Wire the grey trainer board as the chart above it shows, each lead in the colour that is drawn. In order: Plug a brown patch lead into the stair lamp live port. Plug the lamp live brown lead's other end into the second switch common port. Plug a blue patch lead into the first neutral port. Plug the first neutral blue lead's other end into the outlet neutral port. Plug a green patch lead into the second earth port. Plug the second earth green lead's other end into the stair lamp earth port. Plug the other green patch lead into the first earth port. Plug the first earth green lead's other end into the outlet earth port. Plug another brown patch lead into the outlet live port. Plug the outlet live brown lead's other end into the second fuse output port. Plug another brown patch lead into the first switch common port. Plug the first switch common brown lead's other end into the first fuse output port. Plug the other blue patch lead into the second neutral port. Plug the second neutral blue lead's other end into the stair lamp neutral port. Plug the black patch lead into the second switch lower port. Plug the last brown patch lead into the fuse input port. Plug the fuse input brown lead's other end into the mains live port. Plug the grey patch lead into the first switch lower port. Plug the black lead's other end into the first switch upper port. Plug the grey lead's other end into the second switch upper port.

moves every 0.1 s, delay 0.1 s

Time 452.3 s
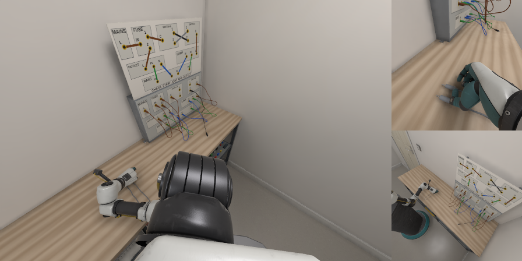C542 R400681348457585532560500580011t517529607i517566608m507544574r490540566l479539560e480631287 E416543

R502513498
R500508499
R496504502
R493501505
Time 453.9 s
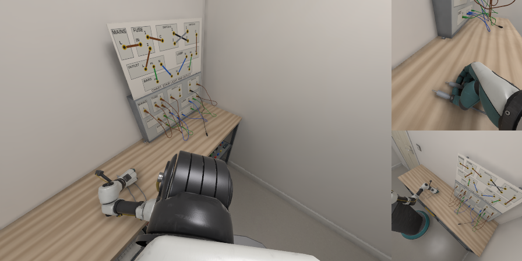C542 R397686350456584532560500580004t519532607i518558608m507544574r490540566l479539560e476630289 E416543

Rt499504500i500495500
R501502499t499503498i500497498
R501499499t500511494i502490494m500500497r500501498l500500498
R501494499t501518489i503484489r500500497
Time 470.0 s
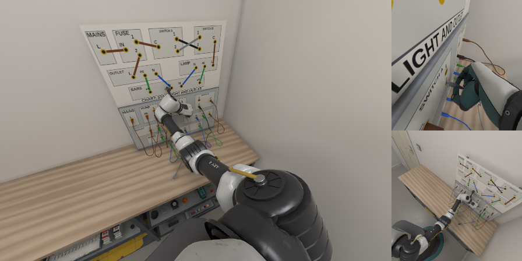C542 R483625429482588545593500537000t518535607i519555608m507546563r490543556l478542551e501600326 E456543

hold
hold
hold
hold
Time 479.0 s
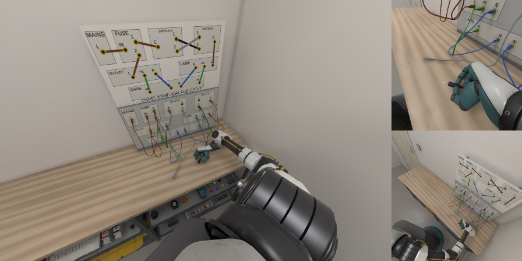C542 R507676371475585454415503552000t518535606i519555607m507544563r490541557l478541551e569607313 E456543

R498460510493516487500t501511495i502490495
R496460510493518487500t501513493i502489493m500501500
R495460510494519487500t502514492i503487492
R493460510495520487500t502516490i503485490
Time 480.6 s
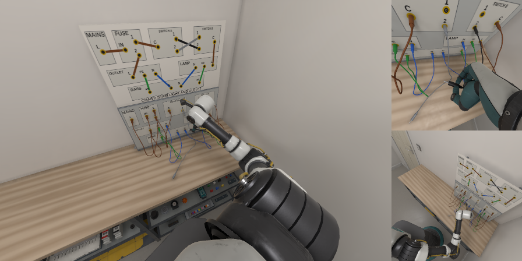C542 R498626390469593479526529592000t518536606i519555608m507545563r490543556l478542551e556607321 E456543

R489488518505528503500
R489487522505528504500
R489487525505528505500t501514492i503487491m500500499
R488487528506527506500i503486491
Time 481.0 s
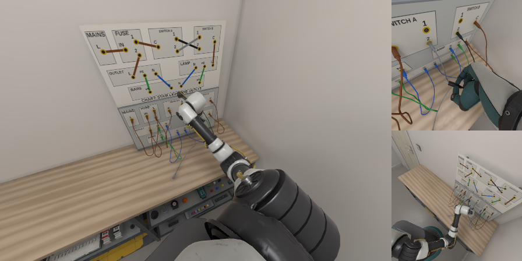C542 R494622398461592498557526578000t518536606i519555608m507545563r490543556l478542551e538612322 E456543

R488486531507527506500t501510495i502490494
R486485534507527506500t501509496i502491495
R485484534507526505500t501511495i502490494
R484487532506521503500t501513493i503488492
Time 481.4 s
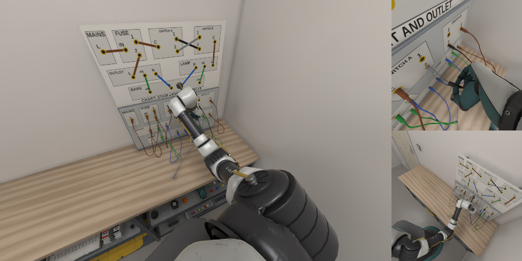C542 R490617411457588520579526555000t518535606i519555608m507545562r490543556l478542551e522609325 E456543

R485490529505515501500t502515492i503486491m500500501
R489494523503509500500t502517490i504485489
R492496516502505500500t502518489i504483488
R496497507t502516490i504485489
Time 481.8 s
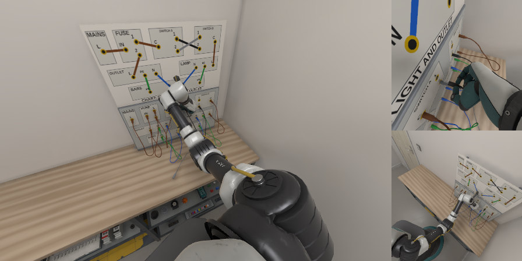C542 R485614423461585534589526538000t518535606i519555608m507545563r490543556l478542551e509600329 E456543

Rt501512494i503488493m500500499
Rt501508496i502492495r499501499l500501499
R500498498
hold
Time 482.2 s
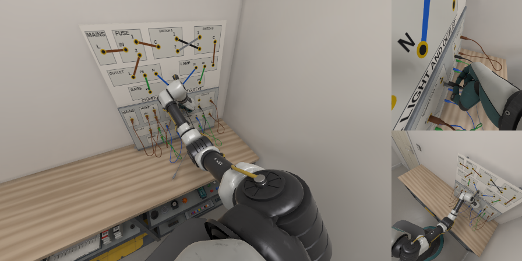C542 R483613425461585535590526536000t518535606i519555608m507545562r490543556l478542551e507598330 E456543

Rt500508496l500499501
hold
R500498499500501500500
R501498499500504500500
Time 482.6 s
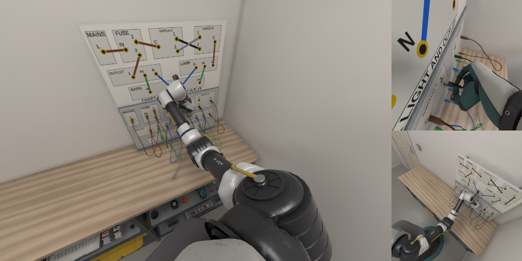C542 R483613425461585535590526536000t518535606i520555608m507545562r489544555l478542551e507598330 E456543

R500498499500506500500
R499498499
R499498501
R499498503
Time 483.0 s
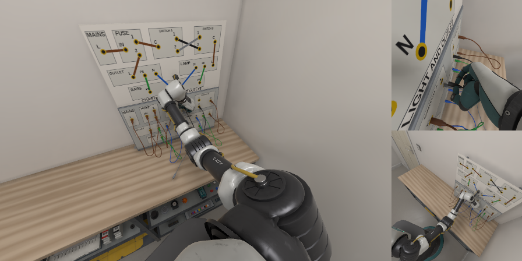C542 R483614426463585537591526531000t518535606i520555608m507545562r489544555l477542551e505597330 E456543

R499497503
R499495503
R499493502
R498494502t502510495i501490494m500500501r500500501
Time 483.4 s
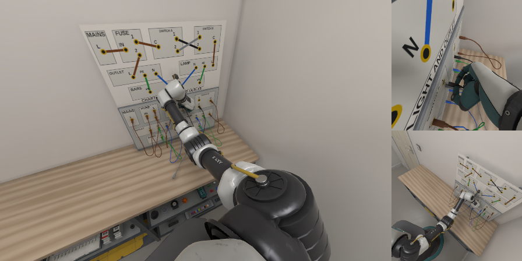C542 R483613427463585537591526531000t517535606i520556608m507545562r489544555l477542551e504595331 E456543

R498496502t503512493i502488492
R498496502501500500500t503514492i502486491
R500498498500500500500t504516491i503485490
R500498497
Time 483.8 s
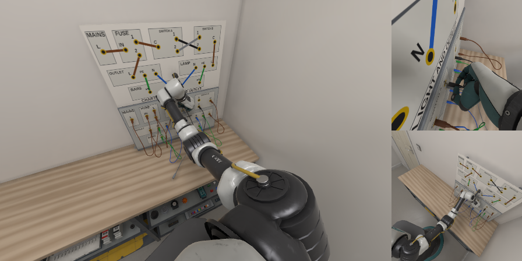C542 R483612428463585537591526531000t517535606i519556608m507545563r489544556l478542551e503594332 E456543

R501498498500500500500
hold
hold
hold
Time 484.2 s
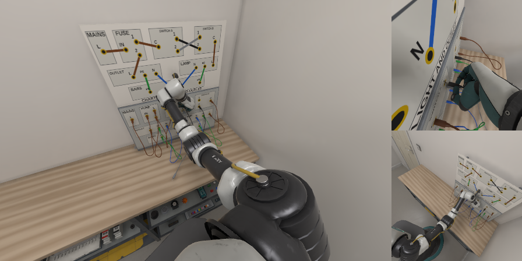C542 R483613428463585537591526531000t518535606i519555608m507545563r489544556l478542551e504594331 E456543

R500497499t504521487i505481486
R499496500501501500500t504523485i505479484
R498495502t504524484i505478483
R497495503
R496495504
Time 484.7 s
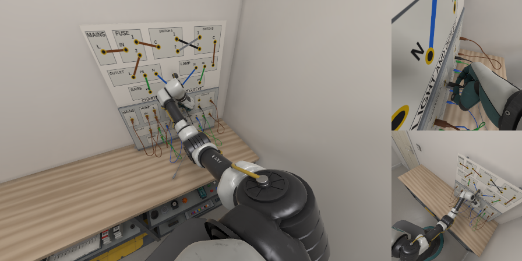C542 R483612428464585537592526531000t517536606i519556608m507545563r489544556l478542551e503594331 E456543

R496496504
R495497504
R495496503
R495496504
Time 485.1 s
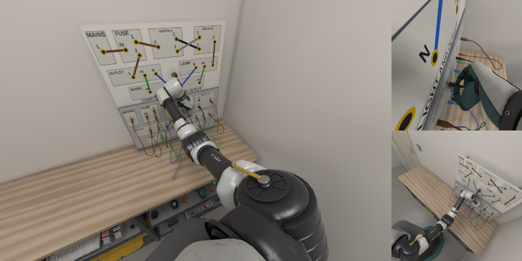C542 R482612430464586537592525530000t517536606i519556608m507545563r489544556l478542551e502592332 E456543

R495496505
R494497506
R494497507
R494497507
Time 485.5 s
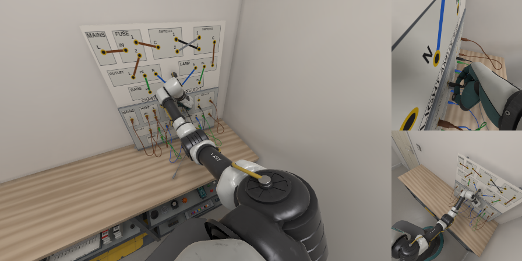C542 R481612431464586538592525530000t516537606i518556608m507545563r489544556l478542551e501591333 E456543

R494497507501499501500
hold
hold
hold
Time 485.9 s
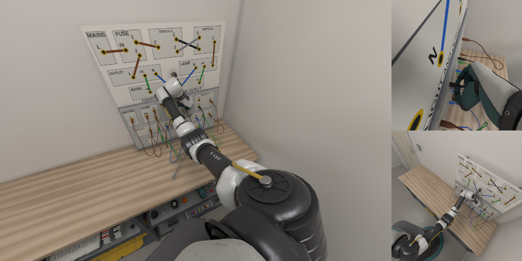C542 R481612432464585538592526530000t515537606i518556608m507545563r489544556l478542551e501590333 E456543

R498496501501500500500t505519488i505480486
R499496499t502508496i502492496
R500497498500501500500t500499500i500501500
R500495497500500500500t500497500i500503500
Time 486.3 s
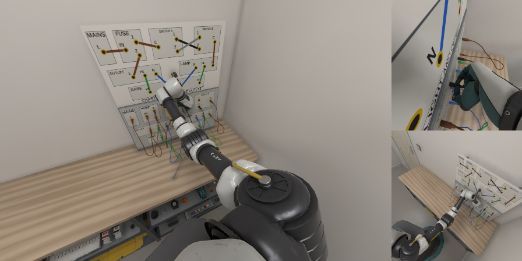C542 R481612431464585538592525530000t515536606i519556609m507545563r489544556l478542551e501591333 E456543

R503489493500499500500t500495500i499505500
R507483486501496500500t501490501i499509499m500499505r500499502l500500502
R511481473500490499500t502494501i499508499m500499506r501497504l500499503
R510484462500483498500t502497500i499504499m500500506r501496505l501497504
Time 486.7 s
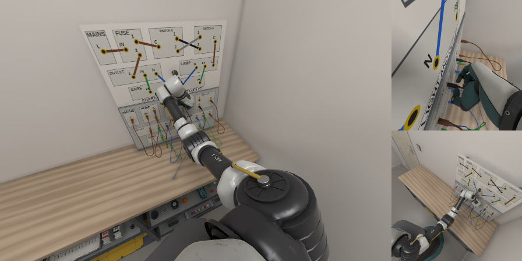C542 R483608428463585538591525533010t515529606i518564608m507544565r490543557l477541552e503593332 E456543

R506492451499476495500m500500506r500498506l501498505
R501499445499471493500i500499500m500499505l501500503
R499506441498468492500m500499504r500501503l501501503
R497510441498467492500r500500502l501500502
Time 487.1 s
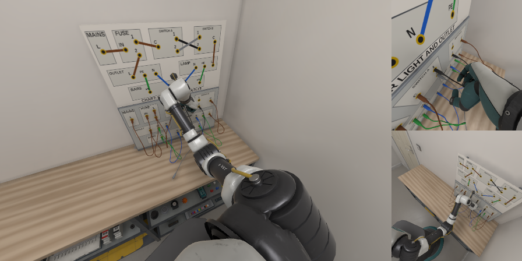C542 R485606410459587525578520559011t517528606i517566608m507544572r490540564l478540557e514605326 E456543

R496515442498467492500r500500502l501499502
R495518444498468493500
R493524445498467494500l500500501
R492528447497467495500
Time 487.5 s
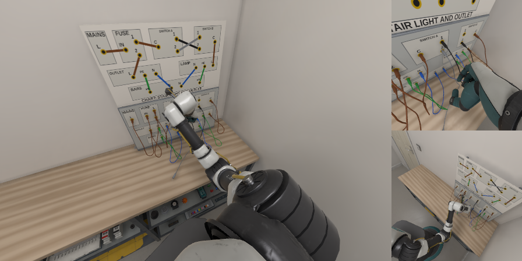C542 R484612388461592507549515586011t517528606i517566608m507543574r490540566l479539559e526617317 E456543

R490532451496467497500
R487534455496467498500
R484536460496467500500
R482538466495467501500
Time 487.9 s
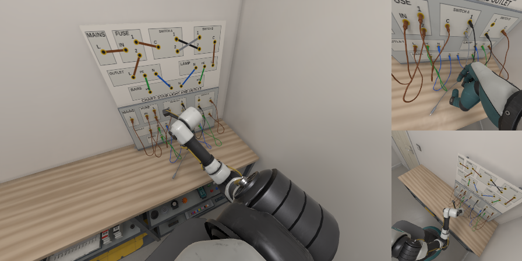C542 R480625370467593487510517598011t517528606i517566608m507543574r490540566l479539560e537624306 E456543

R480539473496468503500m500500501
R480541478496468505500
R481544481497468507500
R483546484497468508500
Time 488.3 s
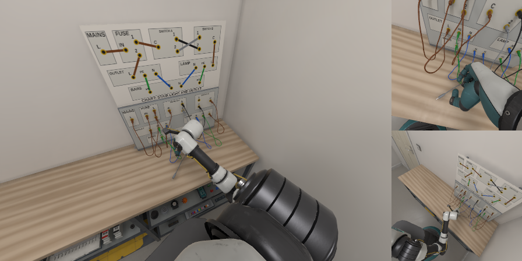C542 R473640359472591469468522592011t517528606i517566608m507543574r490540566l479539560e544626299 E456543

R486548486498469509500
R489549488499469510500
R494548491501472511500
R496547493503474512500
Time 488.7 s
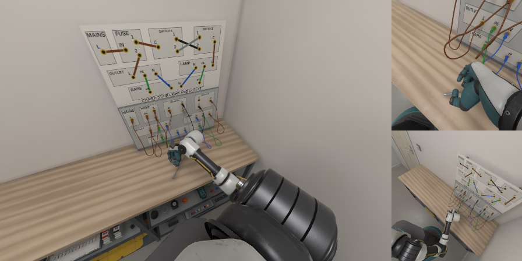C542 R469658353478587457432518571011t517528606i517566608m507543574r490540566l479539560e548626297 E456543

R498543495504478512500
R499538496503483511500
R501533498502489509500
R501528500501493507500
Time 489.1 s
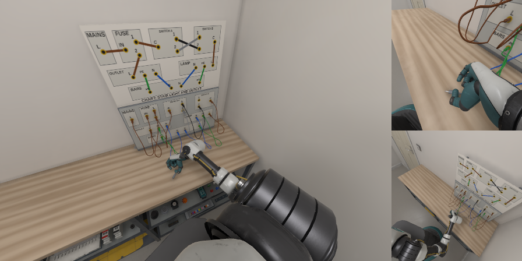C542 R468674351477586453413504550011t517528606i517566608m507543574r490540566l479539560e547626298 E456543

R501518500
hold
R500500499500500500500
hold
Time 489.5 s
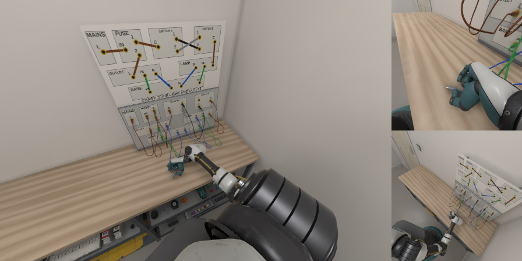C542 R468681352475584453411500546011t517528606i517566608m507543574r490540566l479539560e546626299 E456543

hold
R500504500
R500510499
R500513499
R500510499
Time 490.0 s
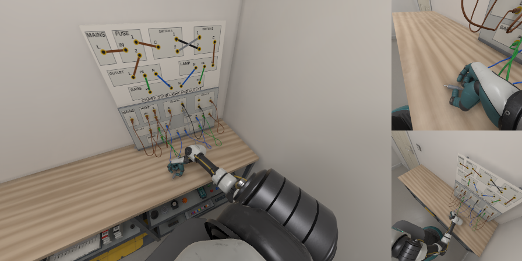C542 R469683352475584453411500546011t517528606i517566608m507543574r490540566l479539560e545626299 E456543

R500506499
R500504499t500505500i500495500
R500503499
R500503499500499499500
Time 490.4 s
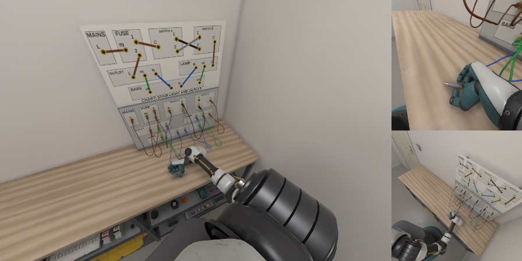C542 R469686352475584453411499546008t518530606i518564608m507543574r490540566l479539560e544626299 E456543

Ri501495500
R500502498499500499500i501495500
Rt500502500
R500502498t499503500i500496500
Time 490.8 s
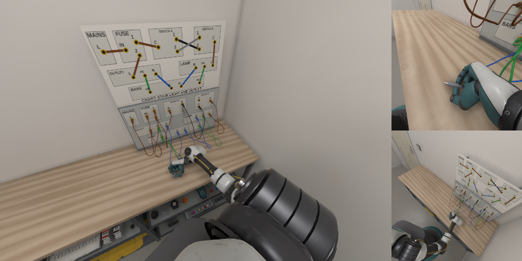C542 R469686352476585453411500546003t518533606i519558608m507543574r490540566l479539560e543626300 E456543

Rt500501499i500498499
Rt500509496i501491495m500500497r500500498l500500498
R500498498t501516491i503485490r500500497
R500494498t502518490i504483489m500500497l501500497
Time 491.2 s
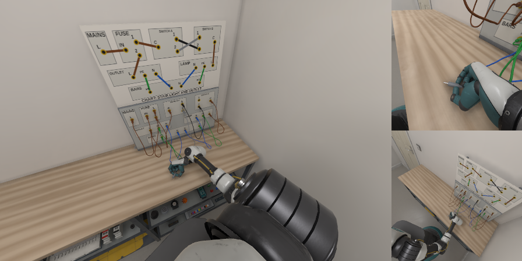C542 R469686352476585453411500546000t518535605i519556607m507543573r490540565l479539559e543626299 E456543

R500487498t502518490m500500497r500500497
R500482499t502514493i503487493m500500497r500500497l501501497
R500485499t501509496i502491496m500500497
Rt501507496i502492496m500500497r500500497l500500498
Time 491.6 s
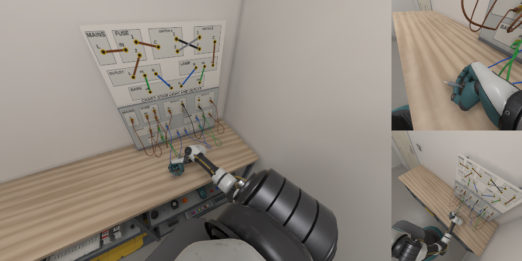C542 R469682351476584452411500546000t518536606i519556607m507544569r490540561l479540555e545626299 E456543

Rm500500497l500500498
Rt501508496m500500497r500501497l500500498
hold
Rm500500497r500501498l500501498
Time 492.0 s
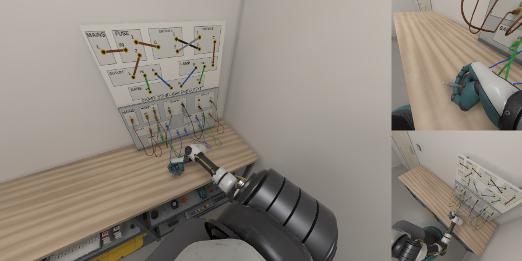C542 R469681352476584452411501546000t517535606i520556608m507544566r490541558l479540553e545626299 E456543

hold
hold
Rm500501499r500501499l500501499
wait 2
R501488500501503498500
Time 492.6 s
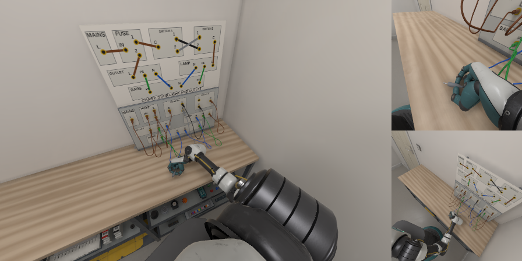C542 R469681352476584452411501546000t517535606i520556608m507544563r490542556l478542551e545626299 E456543

R505477502501506494500
R513463507501511489500
R520455511501515485500t502509495r499501499
R525448515501520484500t502511494i500490494
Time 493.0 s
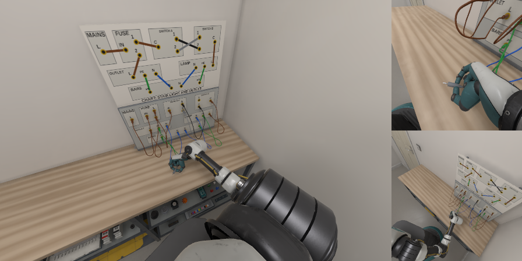C542 R472672354479587455416508554000t517535606i520556608m507545563r490542556l478542551e549625299 E456543

R525445515502523484500t503513493i501488493
R524445516503526486500t503515492i503487492
R522448516505527488500t502517490i503485490
R521453517506528490500t503518489i504484489
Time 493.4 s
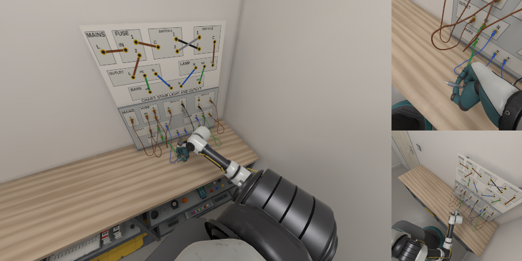C542 R482652360484592464440520577000t518535606i519555607m507545563r490543556l478542551e559620302 E456543

R521457518506528491500t502518489
R521461521506528493500
R522464524507528494500
R522467526507529495500
